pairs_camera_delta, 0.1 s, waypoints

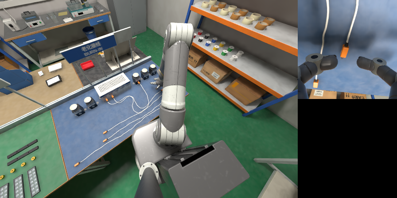R 138 -115 1050, 9 35 93, -75 -59 29, 32, tips 0 -29 158, 30 125 157, 0 26 160, -30 125 157. Base. Camera 1698, 0 -50 -86

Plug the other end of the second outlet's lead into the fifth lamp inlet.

position x=-1 y=+8 z=+14 rotation rx=+0.2 ry=-0.5 rz=-0.3 grip=-6 thumb thumb_x=+0 thumb_y=+3 thumb_z=-1 index index_x=+0 index_y=-3 index_z=+2 middle middle_x=+0 middle_y=-5 middle_z=-2 ring ring_x=+0 ring_y=-4 ring_z=+3 | base forward=+0 left=+0 turn_left=+0.0
